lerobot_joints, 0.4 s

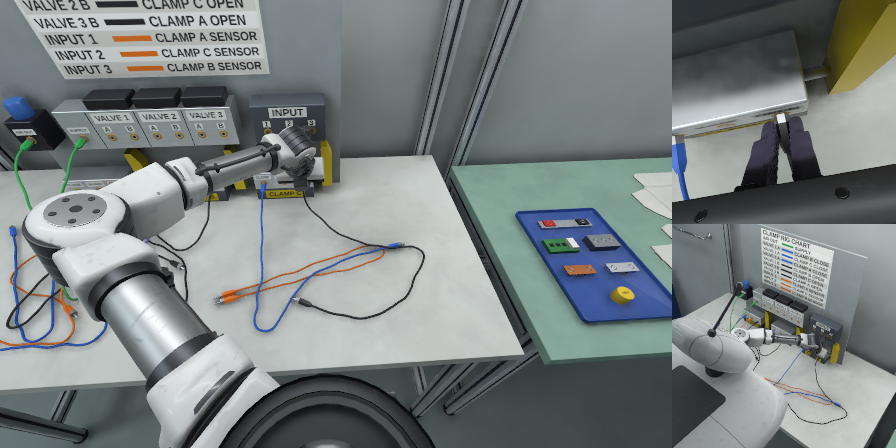R joints -52 98 101 98 -71 -57 -55, 879 39 70, 52 0 -86, 0 -100 0, 13. Torso joints 663. Base. Head -4 48. Camera 249 -5 602, 67 -5 -74, -7 -100 0
{"j1.pos": -52.0, "j2.pos": 97.7, "j3.pos": 101.4, "j4.pos": 97.9, "j5.pos": -70.6, "j6.pos": -57.2, "j7.pos": -54.5, "grip.pos": 11, "t1.pos": 662.6, "forward.pos": 0.0, "left.pos": 0.0, "turn_left.pos": 0.0, "pan.pos": -4.0, "tilt.pos": 48.0}

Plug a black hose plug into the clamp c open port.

{"j1.pos": -52.0, "j2.pos": 98.5, "j3.pos": 102.1, "j4.pos": 98.1, "j5.pos": -71.6, "j6.pos": -56.7, "j7.pos": -54.6, "grip.pos": 26, "t1.pos": 662.7, "forward.pos": -0.2, "left.pos": 0.0, "turn_left.pos": 0.0, "pan.pos": -4.0, "tilt.pos": 48.0}
